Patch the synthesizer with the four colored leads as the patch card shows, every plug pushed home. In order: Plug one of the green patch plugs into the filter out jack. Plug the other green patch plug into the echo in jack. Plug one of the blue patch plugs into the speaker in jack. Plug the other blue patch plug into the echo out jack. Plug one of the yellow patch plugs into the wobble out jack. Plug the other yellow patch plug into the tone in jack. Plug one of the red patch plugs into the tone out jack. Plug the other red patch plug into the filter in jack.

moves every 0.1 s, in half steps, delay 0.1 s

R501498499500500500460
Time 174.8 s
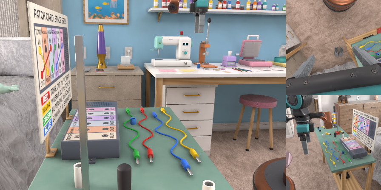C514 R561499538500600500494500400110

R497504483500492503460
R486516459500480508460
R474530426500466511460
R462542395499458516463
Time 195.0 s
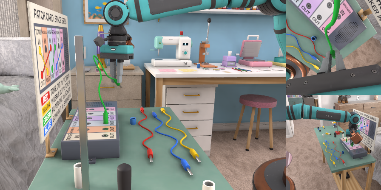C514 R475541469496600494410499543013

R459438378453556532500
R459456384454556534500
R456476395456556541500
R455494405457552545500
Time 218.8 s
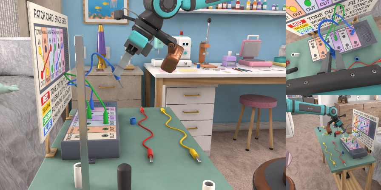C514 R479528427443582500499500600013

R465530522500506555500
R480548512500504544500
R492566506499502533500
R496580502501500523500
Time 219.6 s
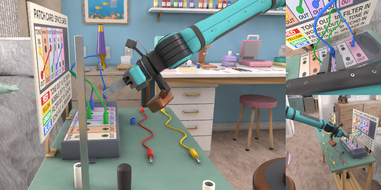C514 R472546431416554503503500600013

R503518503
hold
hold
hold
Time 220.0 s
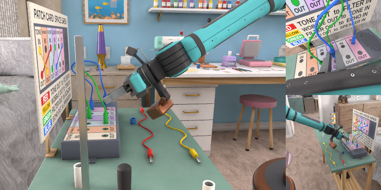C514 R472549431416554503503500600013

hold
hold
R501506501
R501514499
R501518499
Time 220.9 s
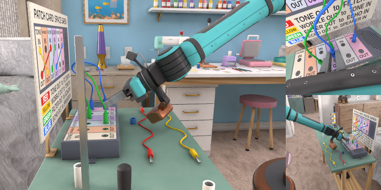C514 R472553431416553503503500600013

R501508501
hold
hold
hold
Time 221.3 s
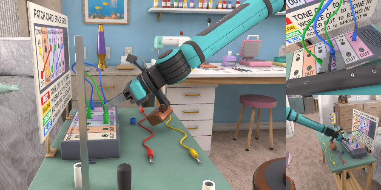C514 R472555431416553503503500600013

R502502504498500493500
R503504503498500484500
R503510503498500479500
R504516501499500477500
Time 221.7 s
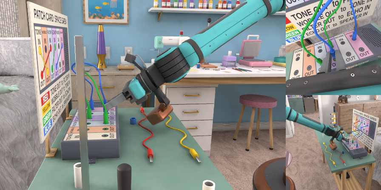C514 R472555431418557503503500600013

R503528500
R503538500501500487500
R503544500500500492500
R500542500
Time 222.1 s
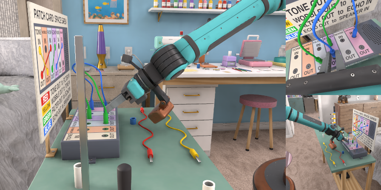C514 R472557431422562503503500600013

R501540501
R499536501
hold
R500522500
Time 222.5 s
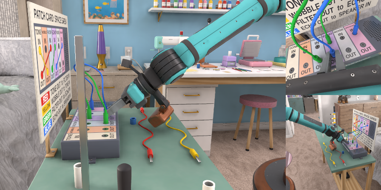C514 R472560431422563502503500600013

hold
hold
hold
R499508501
R499498501
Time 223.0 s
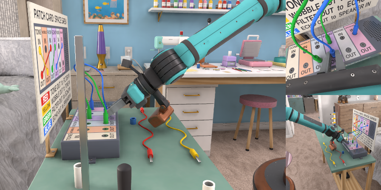C514 R472560431422562503503500600013

R499496501
hold
R500494500
hold
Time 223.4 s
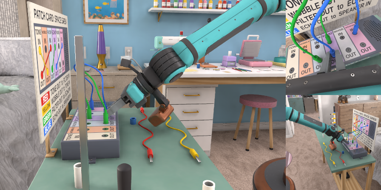C514 R472560431423564503503500600013

hold
hold
R500494500500500500514
hold
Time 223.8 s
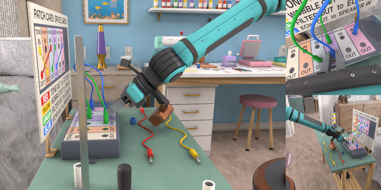C514 R472560431423564503504500600013

hold
hold
R511490503500502500500
R528476502500508497500
R552454497500516494500
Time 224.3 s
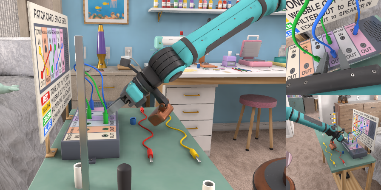C514 R472560431424564503504500600027

R576434492498524490500
R597422482497536480500
R614418473492548470500
R622422459488560458500
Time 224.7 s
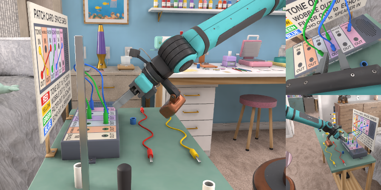C514 R482551430427568511515500599027

R623434446479568447500
R617454438470572439500
R607474434460574435500
R596494440452572435500
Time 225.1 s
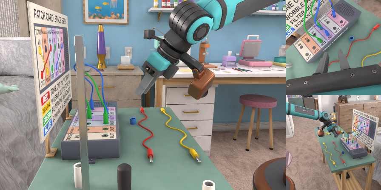C514 R500541423453585525548501588027

R585514451442566436500
R575530458433562439500
R568542460425558442500
R565548452421556447500
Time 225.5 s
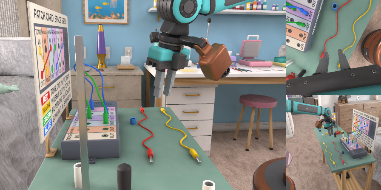C514 R514542414492599508577501563027

R565550440415554453500
R565550432413552461500
R565554426414550468500
R554558435424544478500
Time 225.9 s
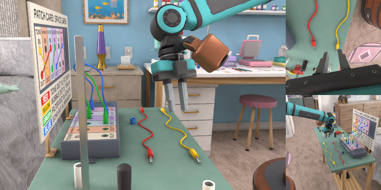C514 R525550405514592464593500538027

R541564451443534484500
R525556471462524491500
R514536486
hold
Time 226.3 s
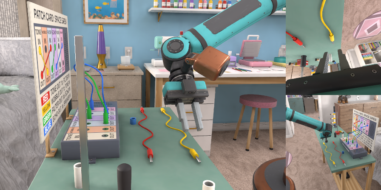C514 R532560396512573432598500518027

hold
hold
hold
hold
R501498501
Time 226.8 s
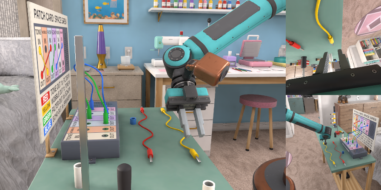C514 R533562395511570429599500515027

R501500501
hold
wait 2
R501514501
R501532501
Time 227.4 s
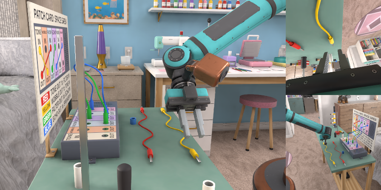C514 R533563395511570429599500515027

R501546501
R501552501
R501544501499502501500
R503534500
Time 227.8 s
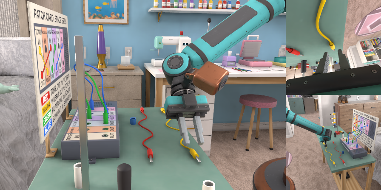C514 R533569395511570429599500515027

R503520500
hold
hold
hold
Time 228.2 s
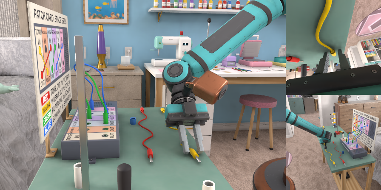C514 R533574395510569429599500514027

hold
R501498501500500500473
hold
hold
hold
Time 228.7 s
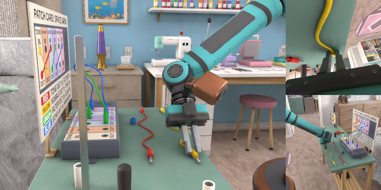C514 R533574395510569429599500514012

R501484501503500500500
R501460501510500501500
R504426498521500504500
R508396497536500506500
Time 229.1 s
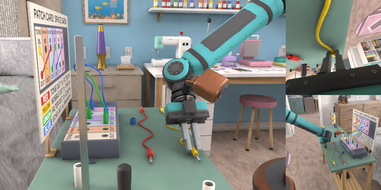C514 R533571395510571431599500514012

R513372493550498509500
R515358490562498510500
R517350488572498511500
R517350488580500512500
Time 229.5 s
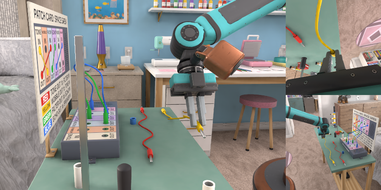C514 R535552394508588452599500516012

R518354490582500515500
R518360490585500515500
R517364488584500516500
R514368486585498515500
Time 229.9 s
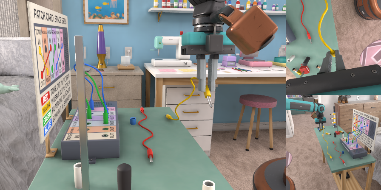C514 R537530392501600495599500516012

R508374480584494516500
R501382473582488515500
R489400465575482516500
R473424458563476515500
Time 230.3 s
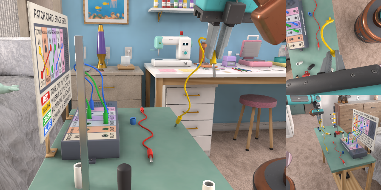C514 R538510388492592539598500520012

R455460452548470513500
R438496449530462509500
R421530458517458505500
R406554480509456503500
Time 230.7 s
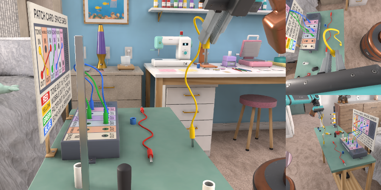C514 R531504380477578558593500536012

R396570511506458503500
R388582542503464503500
R387586569503470503500
R393586589503476503500
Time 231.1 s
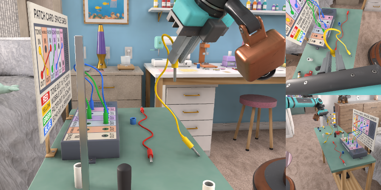C514 R514515382464576554584500555012

R398584599504482504500
R404582604504484504500
R405582600504488504500
R408582594504488504500
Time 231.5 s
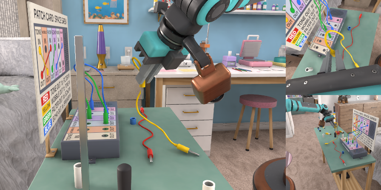C514 R498529396457574552577500563012

R409582579504490504500
R411582562503492503500
R419576539503494503500
R432564513
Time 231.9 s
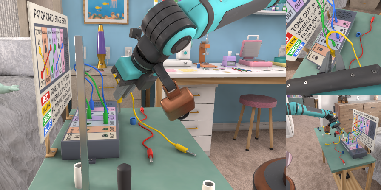C514 R483542408453572552574500567012

R453544500
R474524495499498501500
hold
hold
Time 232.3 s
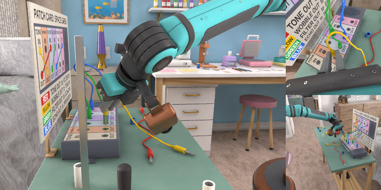C514 R475549408452571551573500568012

hold
hold
R501504501
R501510501
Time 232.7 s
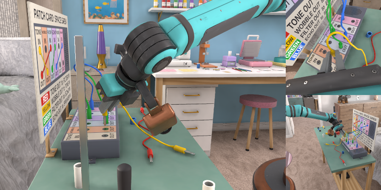C514 R475550408452571551573500568012

R500514503
R501516501
R501516501
R501516501
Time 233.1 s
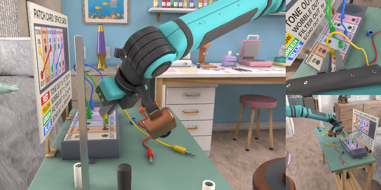C514 R475552408452571551573500568012

hold
R499508501500500500500
hold
hold
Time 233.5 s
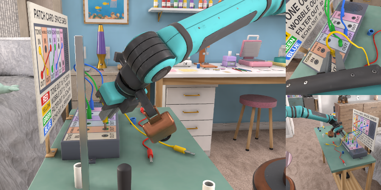C514 R475554408453572551573499568012

hold
R501506501
R500516503
R500526503
R500534503
R501534501
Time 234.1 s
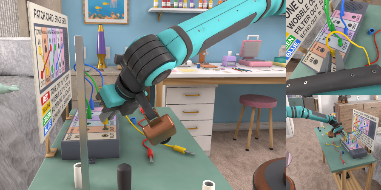C514 R475556408452571551573500568012

R501536501
R500534503
R500526503
hold
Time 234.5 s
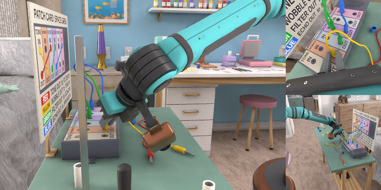C514 R475560408451570552573500568012

hold
R500510503
R500498503
R500496503
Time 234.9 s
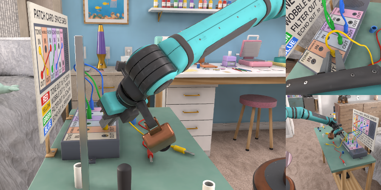C514 R475560408451570552573500568012

hold
hold
hold
R500496503499498499515
hold
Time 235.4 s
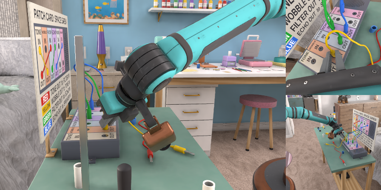C514 R475560408452571552573500568012

hold
hold
R508488494
R518472484499500499500
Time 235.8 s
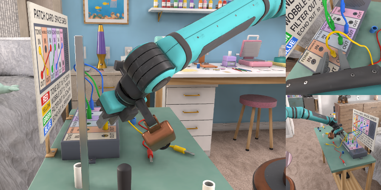C514 R475559409452571551573500569027

R533452471496500496500
R549430461493500493500
R565414454487500488500
R582402454481500482500
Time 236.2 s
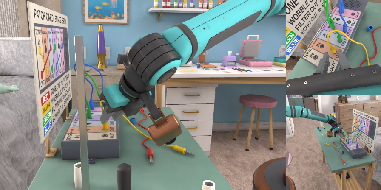C514 R478554405453573550573500569027

R597404459470500471500
R611412473457498459500
R617434490445498448500
R622458505436494437500
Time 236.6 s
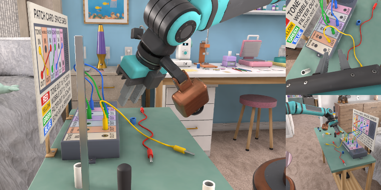C514 R492540398464585539573500569027

R622488514430490431500
R615516521427488428500
R600544520427488425500
R581568516427490423500
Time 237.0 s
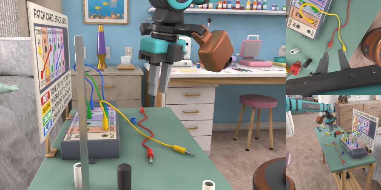C514 R511536399496600505569499572027

R561590508432492424500
R545604505437494429500
R531602502448496442500
R520594502462498459500
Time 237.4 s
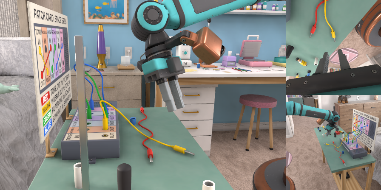C514 R522549401535589470565500576027

R511570503477500475500
R506542503
hold
hold
